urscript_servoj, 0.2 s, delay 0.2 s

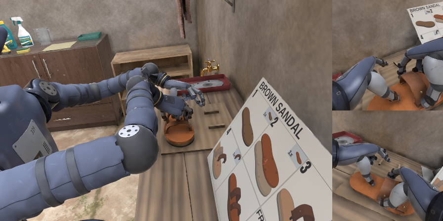R joints 93 -8 -91 83 -128 78 -70, 520 222 54, 5 35 -94, 99 -11 1, 65, tips 15 7 124, 23 87 125, 6 88 126, -10 43 55, -22 42 50. L joints 34 60 -22 104 85 -50 13, 577 261 61, 17 -52 -84, -92 23 -33, 96, tips 18 9 123, 23 -101 126, 6 -105 125, -10 -40 66, -21 -39 60. Torso joints 446. Camera 440 -524 518, 5 87 -50, 98 -13 -12
servoj([1.6259, -0.1440, -1.5878, 1.4492, -2.2281, 1.3587, -1.2289]) # right
rq_move(83) # right
set_thumb([0.015, 0.007, 0.124]) # right
set_index([0.023, 0.087, 0.125]) # right
set_middle([0.006, 0.088, 0.126]) # right
set_ring([-0.010, 0.043, 0.055]) # right
set_little([-0.022, 0.042, 0.050]) # right
servoj([0.5942, 1.0466, -0.3896, 1.8225, 1.4758, -0.8738, 0.2235]) # left
rq_move(0) # left
set_thumb([0.018, 0.009, 0.123]) # left
set_index([0.023, -0.101, 0.126]) # left
set_middle([0.006, -0.105, 0.125]) # left
set_ring([-0.010, -0.040, 0.066]) # left
set_little([-0.021, -0.039, 0.060]) # left
set_torso([0.446])

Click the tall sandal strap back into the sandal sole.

servoj([1.6362, -0.1435, -1.5799, 1.4449, -2.2101, 1.3666, -1.2430]) # right
rq_move(2) # right
set_thumb([0.015, -0.009, 0.123]) # right
set_index([0.023, 0.104, 0.124]) # right
set_middle([0.006, 0.104, 0.125]) # right
set_ring([-0.010, 0.041, 0.059]) # right
set_little([-0.022, 0.040, 0.055]) # right
servoj([0.5630, 1.0378, -0.3865, 1.8169, 1.4727, -0.8352, 0.1883]) # left
rq_move(5) # left
set_thumb([0.011, 0.006, 0.123]) # left
set_index([0.024, -0.104, 0.125]) # left
